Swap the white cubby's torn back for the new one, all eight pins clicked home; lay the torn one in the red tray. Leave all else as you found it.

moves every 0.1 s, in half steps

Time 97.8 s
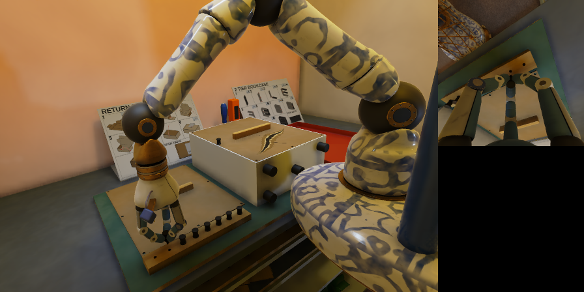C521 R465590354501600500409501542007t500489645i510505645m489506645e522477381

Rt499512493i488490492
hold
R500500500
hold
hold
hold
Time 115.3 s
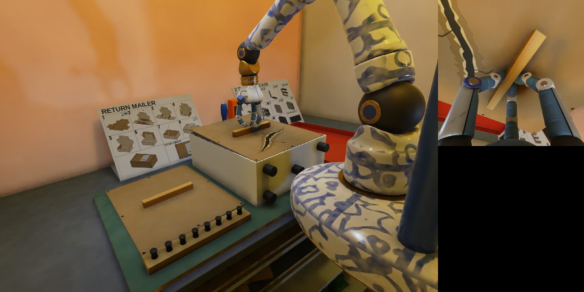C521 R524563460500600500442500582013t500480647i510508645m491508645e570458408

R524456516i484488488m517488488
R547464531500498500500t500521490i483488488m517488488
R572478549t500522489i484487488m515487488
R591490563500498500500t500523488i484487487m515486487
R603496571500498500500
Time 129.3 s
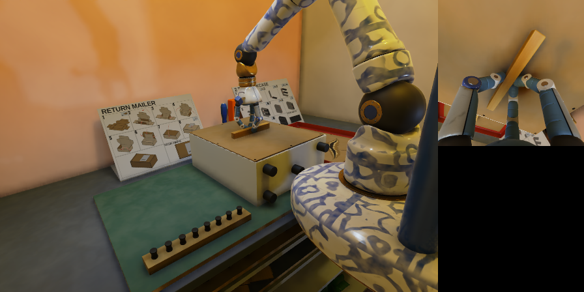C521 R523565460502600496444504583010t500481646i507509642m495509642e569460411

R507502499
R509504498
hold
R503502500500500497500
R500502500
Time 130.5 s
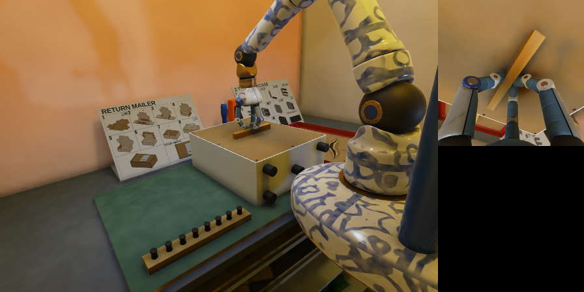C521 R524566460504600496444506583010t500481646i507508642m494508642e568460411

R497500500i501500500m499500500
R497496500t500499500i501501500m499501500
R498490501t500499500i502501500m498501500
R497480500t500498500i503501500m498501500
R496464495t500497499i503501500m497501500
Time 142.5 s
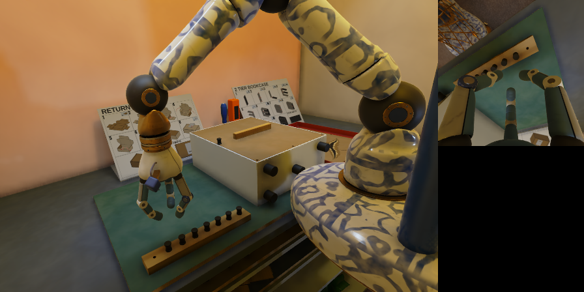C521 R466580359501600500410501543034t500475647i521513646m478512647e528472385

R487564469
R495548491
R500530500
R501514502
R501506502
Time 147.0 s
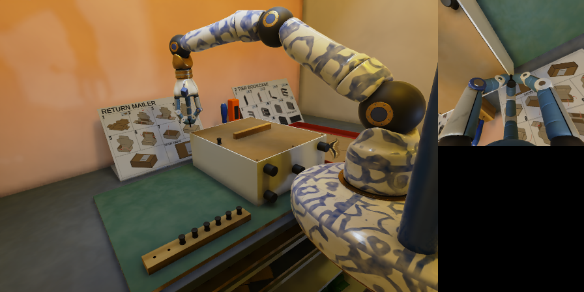C521 R468556468500600499409500542006t500489645i510506646m491505646e539487425

R502518566
R502518537
R500518516
R500512503
hold
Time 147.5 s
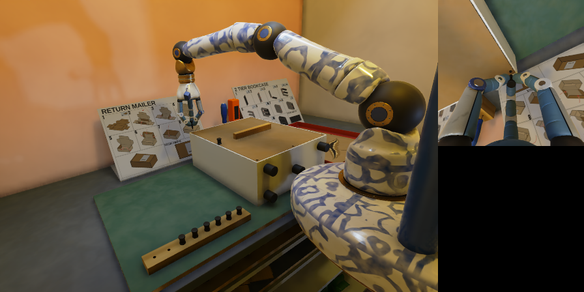C521 R469560475500600500409500542006t500489645i510506646m491505646e536495429

hold
R500500500
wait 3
R500506500t500522486i471484477m527484478
R501514502t500523485i471484476m528483477
R501518502m529483476
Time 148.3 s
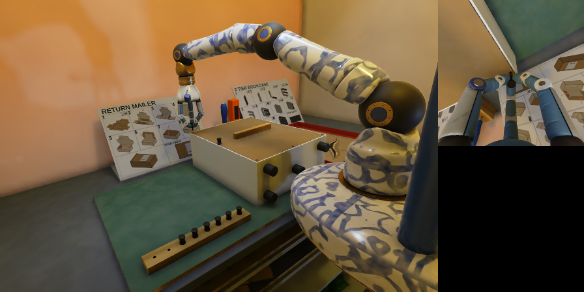C521 R469562475500600500409500543006t500489645i510506646m491505646e536495429

R500516500i471483476
R500516500
R502518499
R503520500
R501522502t500523485i470483475
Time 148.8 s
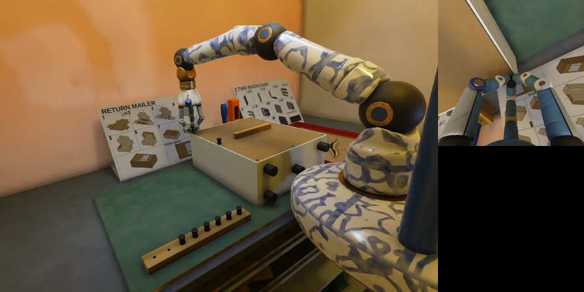C521 R469566475500600500409499542005t500490645i510506645m491505646e536495429

R500528500
R500534500m530482475
hold
hold
R498510501
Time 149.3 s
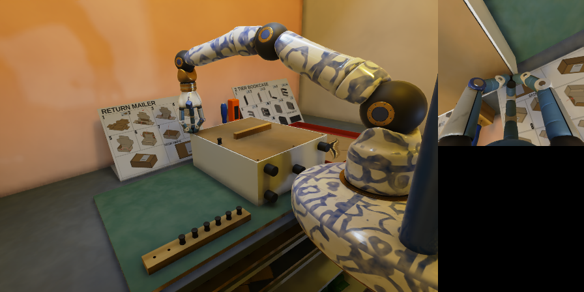C521 R469567475499600501410499543005t500490645i510506645m491505645e537496430

R498496501
R498494501
hold
Rt500524484i470483475m530483474
hold
Rt500519489i476486483m524486482
Rt500507497i491495495m509495495
Rt500499500i501500500m499500500
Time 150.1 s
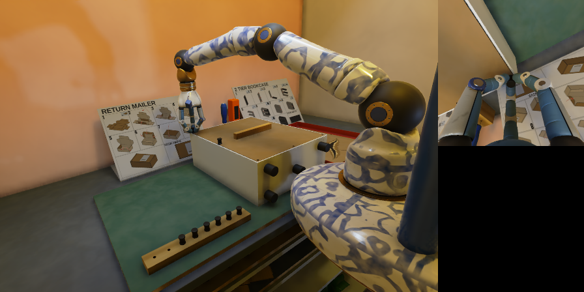C521 R469567475500600500409500542007t500488646i510506646m490505646e537496430

Rt500499500i501501500m499501500
Rt500499499i501501499m499501499
Rt500499499i501501499m499501499
R500492500t500495499i504503499m494504499
R502474499t500489500i510506500m489507500
R499458493t500488500i508505501m491505501
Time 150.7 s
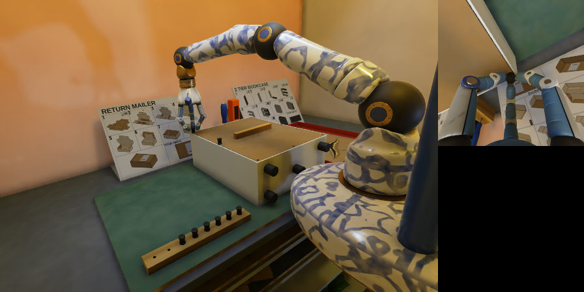C521 R469563475500600500410500543026t500478646i518510645m482510645e537495429

R500452472t500494501m495503501
R501452445t500499501
R503470409
R503488381t500501500e534424459
R502498368
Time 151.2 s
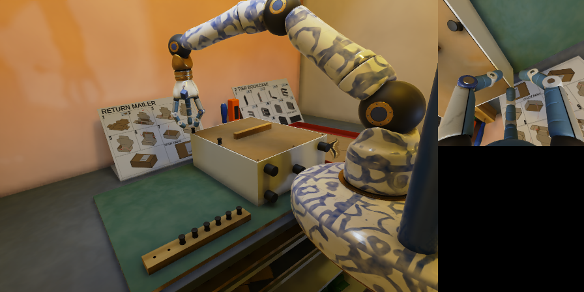C521 R469556453500600501409499542033t500475647i521512646m479512646e542480421

R503500365
R503504362
R503508362
R502518368
R501528369
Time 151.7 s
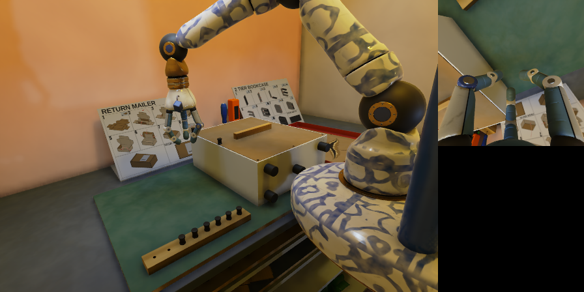C521 R470559418500600501409500542033t500475647i521512646m479512646e546467407

R502538371
R502544374
R502548374
R501550372
R501550372e466510466
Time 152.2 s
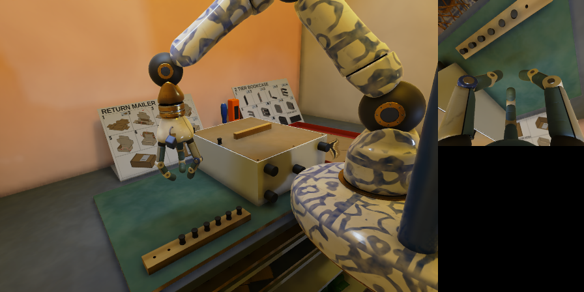C521 R471571384500600501409500542033t500475647i521512646m479512646e540466396

R502550377
R502554387
R502558405
R500560438
R502560467
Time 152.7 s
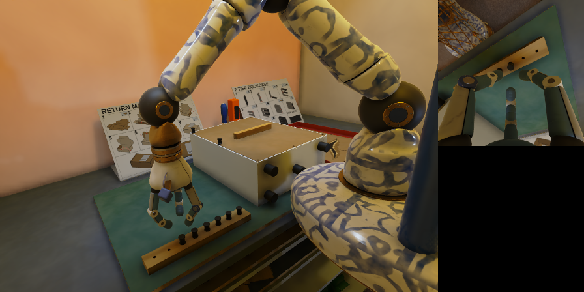C521 R471586360501600500410501543033t500475647i521512646m479512646e529471386

R501546489
R502528499
R500512500
R501506502
hold
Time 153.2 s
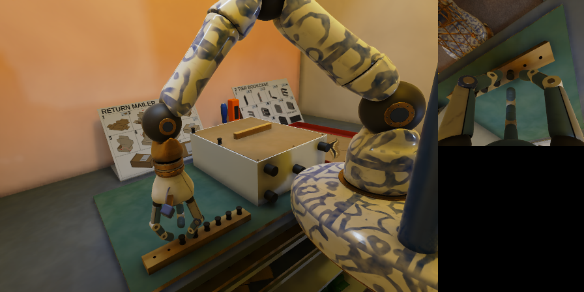C521 R471592359500600500409500542033t500475647i521512646m479512646e526474385

hold
hold
R500512500t500505500i496498500m504498500
R500524500
R500524500t500505500i496498500
R500518500t500505500i496498500m504498500
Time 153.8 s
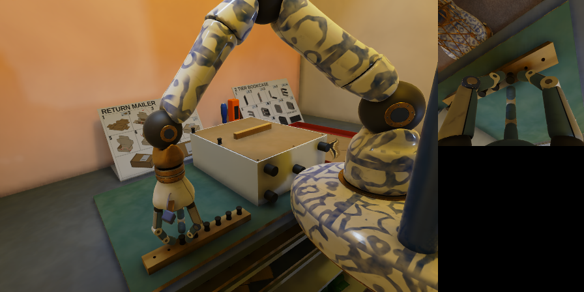C521 R471595359500600500409500542024t500480647i518510646m482510646e524476385

R502512499t500505500i496498500m504498500
Rt500505500i496497500m504498500
Rt500505500i496497500m504498500
Rt500505500i496497500m504498500
Rt500504500i496498500m504498500
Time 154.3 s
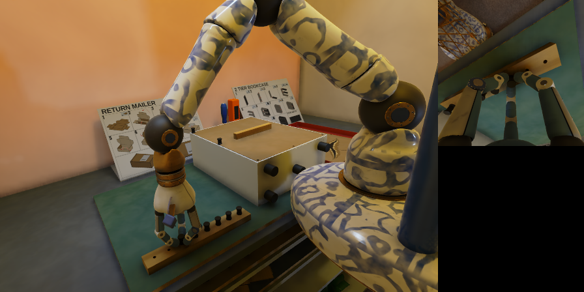C521 R471597359500600500409500542011t500488647i512507647m487507647e523477385

Rt500501500i498499500m502498500
Rt500508496i490494494m510494494
Rt500515491i481489487m519489487
R500498500t500518488i477487483m522487483
R500492500t500518489i477487483m522487484
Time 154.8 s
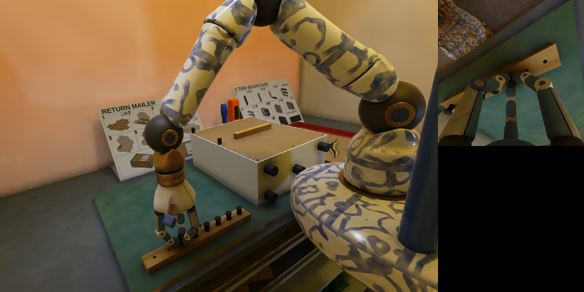C521 R471597359500600500409500542006t500490646i510506646m490506646e523477385

R501484502t500518489i476487482m523486483
R501476502
R501464502
R501450507
R506430529
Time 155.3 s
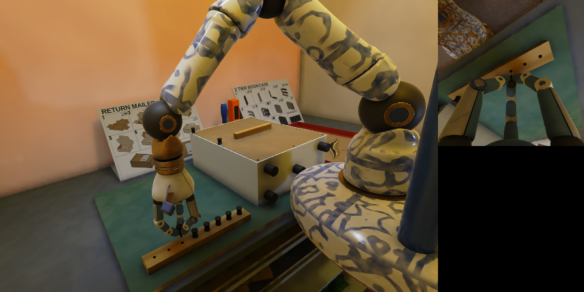C521 R472589360500600500409500542006t500490645i510506646m490506645e527473385

R512416558
R519418588e566460542
R524428610
R527434620
R526436619
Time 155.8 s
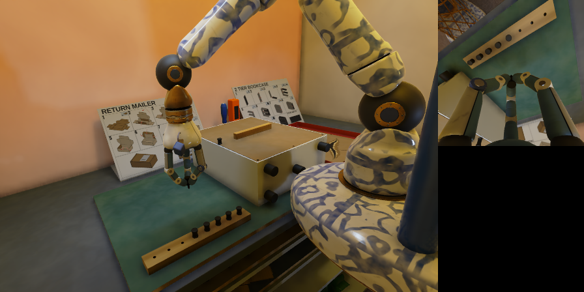C521 R476569383500600500409500542006t500490645i510506646m490506645e544463394

R525438622
R527446623
R526456629
R528470630
R527484633
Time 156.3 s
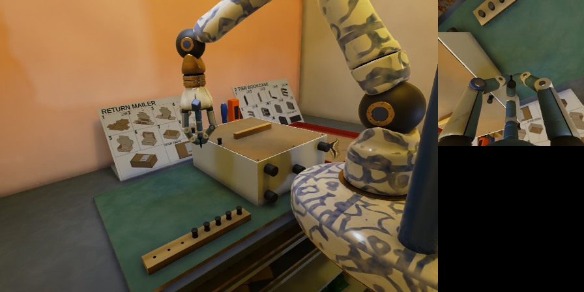C521 R483556416500600500409500542006t500490645i510506646m490506645e556460402

R527494633
R528498638
R529500635
R530502634
R529502635e505542566
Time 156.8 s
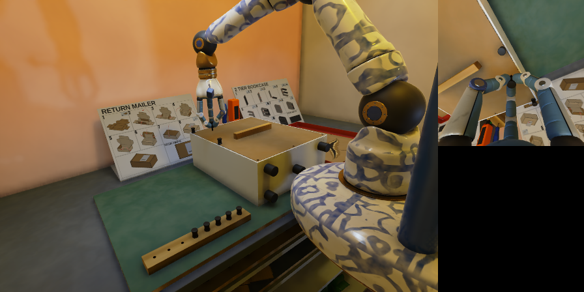C521 R490555452500600500409500542006t500490645i510506646m490506645e558466415

R529500635
R527500633
R527500626
R523502616
R518510594
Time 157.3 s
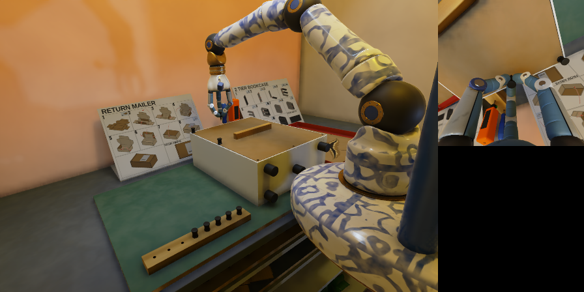C521 R497555486500600499409500542006t500490645i510506646m490506645e557481432

R513518569502500499500
R506520539
R501518514
R500512503
R500506500
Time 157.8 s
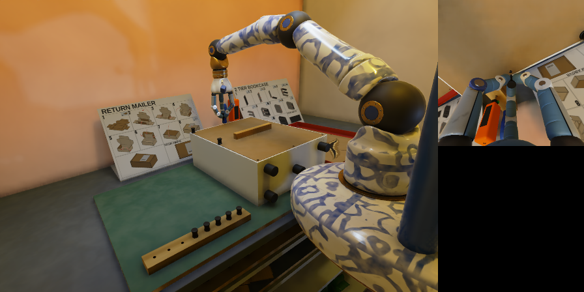C521 R499560496500600500409501542006t500490645i510506646m490506645e555489437

hold
hold
hold
R502508499t500522485i472483476m528483477
R503516500t500523484i471483475m529483475
R503518500t500524484
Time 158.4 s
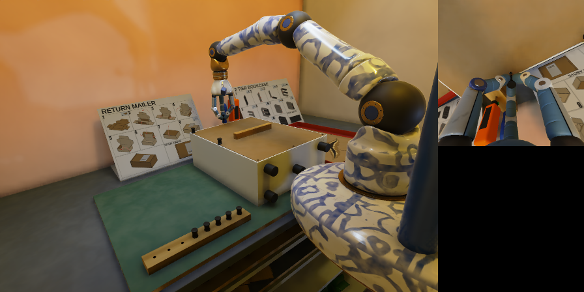C521 R500562496500600500409500542006t500490645i510505645m490506645e555489437

R500516500
R500516500
R500518500
R502520499
R502522499
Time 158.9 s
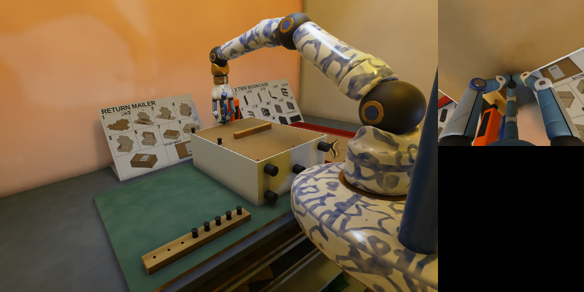C521 R500566496500600500409500542005t500491645i510505645m490506645e555490437

R500526500
R501532502
R500528500
R500524500
R498510501
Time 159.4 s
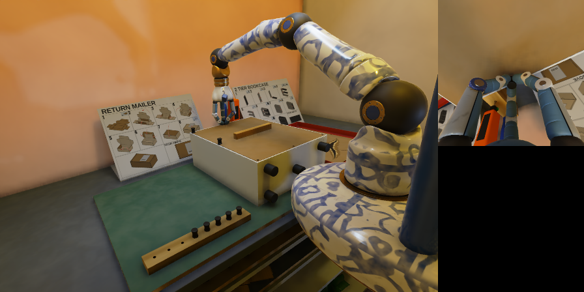C521 R500567496500600501409500542005t500491644i510506645m490507645e555490438

R498496501
R500494500
hold
hold
Rt500513493i483491490m516490490
R500498500t500501500i499500500m501500500
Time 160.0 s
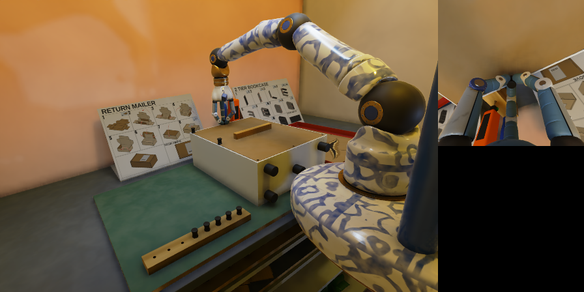C521 R500567496500600500409500542006t500490645i510506645m490507645e555490438

Rt500499500i501500500m499500500
R500498500t500499499i501500499m499501499
R500498500t500498499i501500499m499500499
R500492500t500498499i501501499m498501499
R500476500t500490500i508505500m492504500
R499460496t500487501i510507501m489506501
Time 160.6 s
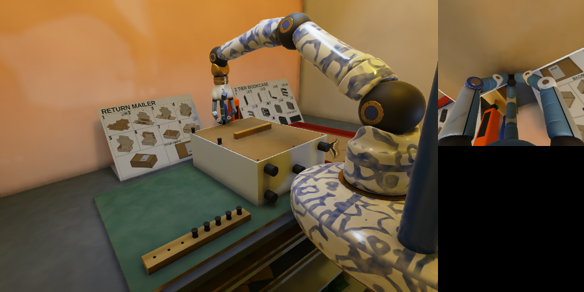C521 R500565496500600500409500542017t500484645i515508645m486509645e555489437

R497450474t500490501m492504501
R493450451t500496501i503502501m497501501
R488466419
R483488392
R480498376e519436445
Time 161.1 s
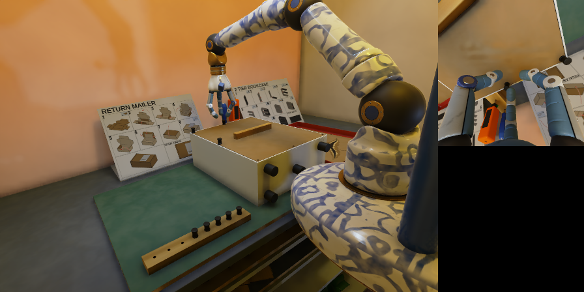C521 R497556480500600501409500542034t500475647i522513647m479512646e558476428

R479498372
R478500373
R477500371
R479498372
R479498372
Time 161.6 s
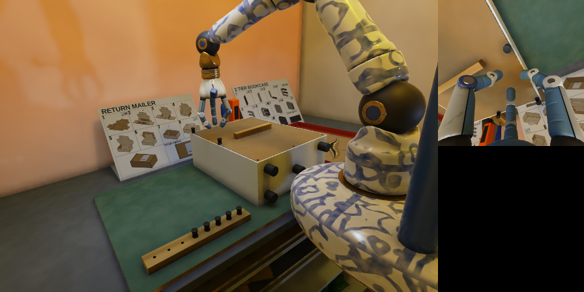C521 R492555446500600501409500542033t500475647i521512647m479512646e560463412

R478500373498500501500
R477500371
R478502370
R479508374
R478520376
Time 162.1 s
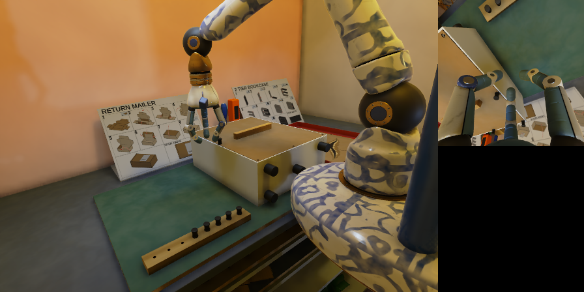C521 R486556412500600501409500542033t500475647i521512647m479512646e558457398

R479534377
R481548383
R481560386
R482566390
R483570395
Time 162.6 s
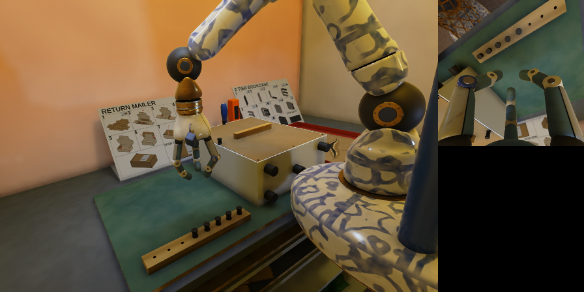C521 R481569381501600501409500542033t500475647i521512647m479512646e547460392

R485574406
R487574428e440536487
R491568455
R496562477
R499544493
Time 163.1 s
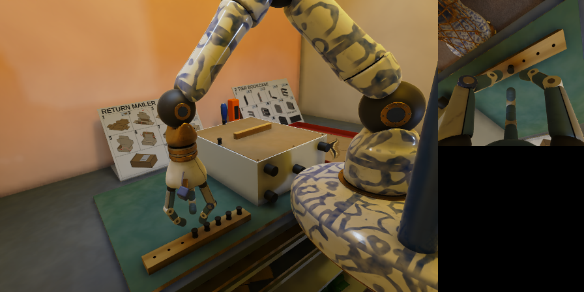C521 R478588364501600500409501542033t500475647i522512647m479512646e532469388

R500524497
R501512502
hold
hold
hold
R500500500
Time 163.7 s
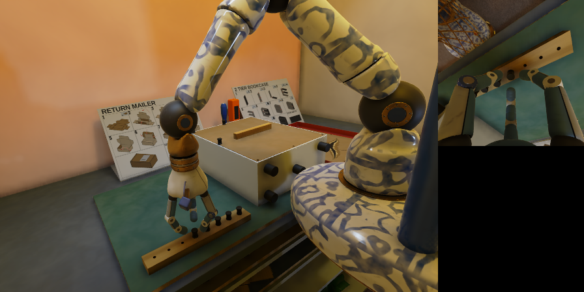C521 R478592364500600500409500542033t500475647i522512647m479512646e530471388

hold
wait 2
R500510500t500505500i496498500m504498500
R500522500
R500524500t500505500i496498500
R500518500t500505500i496497500m504498500
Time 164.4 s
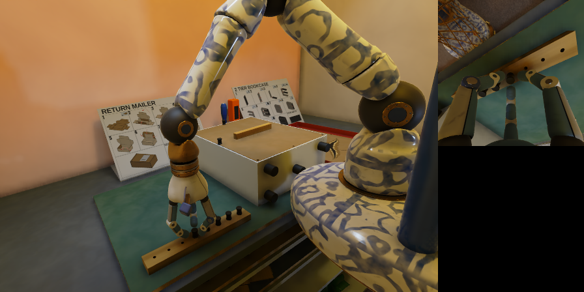C521 R478595364500600500409500542025t500480647i518511647m482510646e528473388

R500510500t500505500i496497500m504498500
R500504500t500505500i496497500m504498500
Rt500505500i495498500m504498500
Rt500505500i495498500m504498500
Rt500504500i495498500m504498500
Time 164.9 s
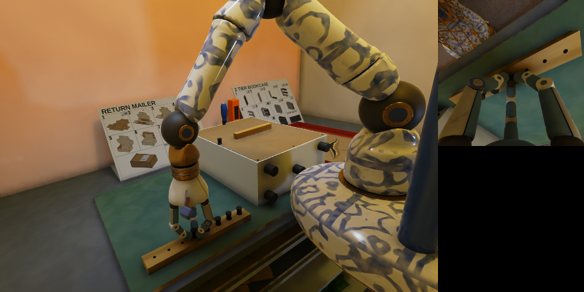C521 R478597364500600500409500542013t500487647i513507647m487508646e527473388

Rt500501499i499499499m501499499
Rt500508495i489493493m510494494
Rt500515491i480488486m519489487
R500498500t500520488i475486481m524486482
R500492500i476486482
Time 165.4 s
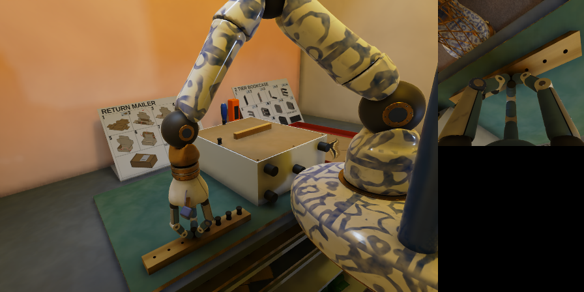C521 R478597364500600500409500542006t500490645i510506646m490506645e527473388

R500484500
R501476502
R501464502m522487484
R502452506
R509428524
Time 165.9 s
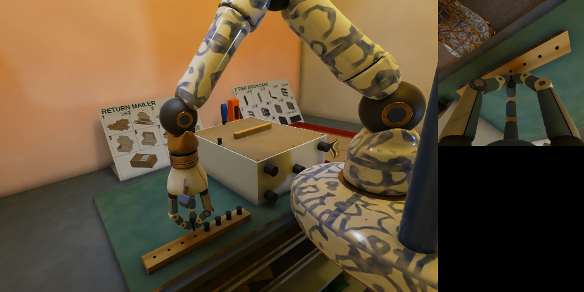C521 R478589364500600500409500542006t500490645i510506645m490506645e532469388

R517408548
R526406575
R531416594
R534422604
R537426607
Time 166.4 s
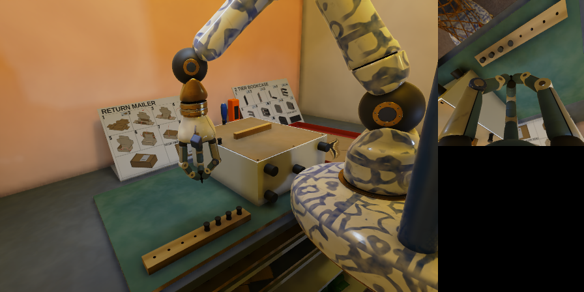C521 R485566384500600500409500542006t500490645i510506645m490506645e552458392

R539438613
R541454619
R542472623e538496523
R542486626
R543494630
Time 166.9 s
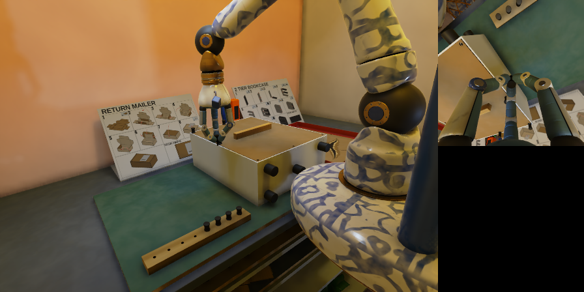C521 R495555416500600500409500542006t500490645i510506645m490506645e565455396

R543498628
R544500625
R545502629
R545500629
R543500628
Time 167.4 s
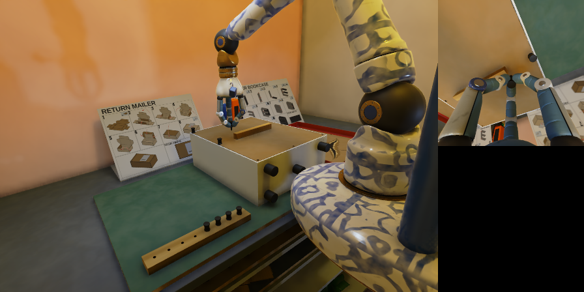C521 R507555449500600499409500542006t500490645i510506645m490506645e568459408

R545500626
R543502628
R543500628
R543500628
R541500625502500499500
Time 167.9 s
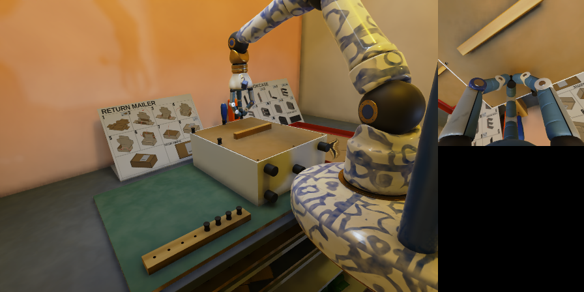C521 R518555483500600499409500542006t500490645i510506645m490506645e570469425

R541500625
R539500619
R535502608
R527512586
R518520563
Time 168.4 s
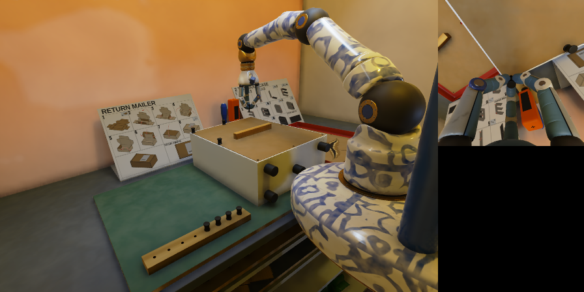C521 R529556513500600499409501542006t500490645i510506645m490506645e567489442

R508520535
R501518514
R498512504
hold
R500502500
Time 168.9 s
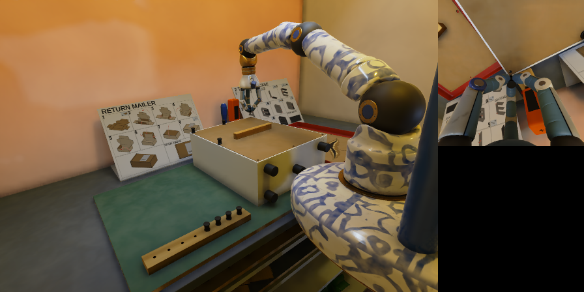C521 R530560517500600500409500542006t500490645i510506645m490506645e566495445

hold
hold
hold
R502506499t500523485i472483477m526483479
R502514499t500524484i471483475m527482477
R502516499
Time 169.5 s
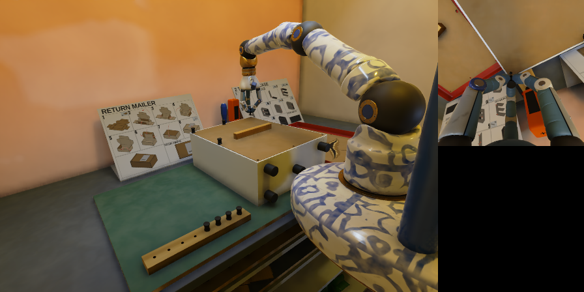C521 R530562517500600500409500542006t500490645i509505645m490506645e566495445

R500514500m528483477
R502514499
R502518499
R500520500
R501524502
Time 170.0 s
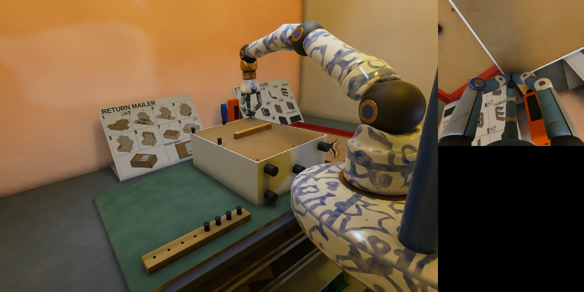C521 R530566517500600500410500543005t500490645i509506645m490506645e567495445

R503528500
R500534500
R500528500
R500524500i471483476m529483476
R501510502
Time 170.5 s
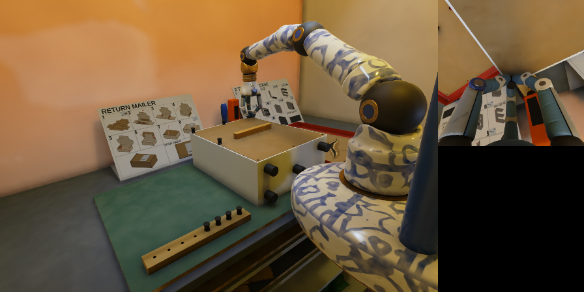C521 R530567517500600501410499543005t500491644i509506645m490506645e567495445

R501496502
R500492500
R500494500
hold
hold
Rt500513493i484490489m516491490
